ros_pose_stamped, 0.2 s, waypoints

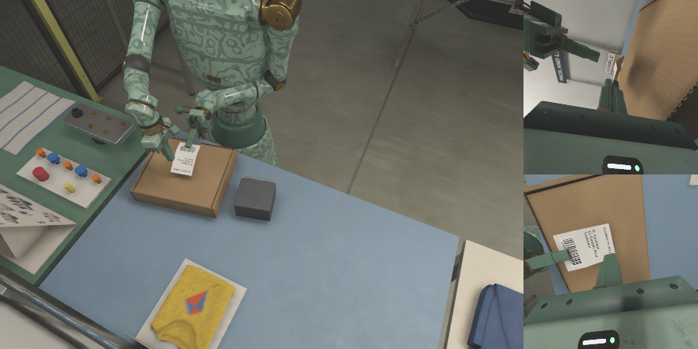R 549 38 161, 7 21 -98, 99 14 10, 0. L 459 49 120, 99 14 -4, -4 0 -100, 0. Base. Camera 1064 586 1060, -51 -23 -83, -37 93 -3
right_pose: {position: {x: 0.5489, y: 0.0383, z: 0.1611}, orientation: {x: -0.649, y: -0.752, z: -0.102, w: 0.044}}
right_gripper: {position: 0.0000}
left_pose: {position: {x: 0.4589, y: 0.0494, z: 0.1197}, orientation: {x: -0.542, y: 0.474, z: -0.453, w: 0.526}}
left_gripper: {position: 0.0002}
base: {forward: 0.0000, left: 0.0000, turn_left: 0.000}

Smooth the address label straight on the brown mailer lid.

right_pose: {position: {x: 0.5487, y: 0.0384, z: 0.1609}, orientation: {x: -0.650, y: -0.752, z: -0.102, w: 0.044}}
left_pose: {position: {x: 0.4598, y: 0.0453, z: 0.1192}, orientation: {x: -0.542, y: 0.475, z: -0.453, w: 0.525}}
left_gripper: {position: 0.0008}
base: {forward: -0.0001, left: -0.0001, turn_left: 0.000}
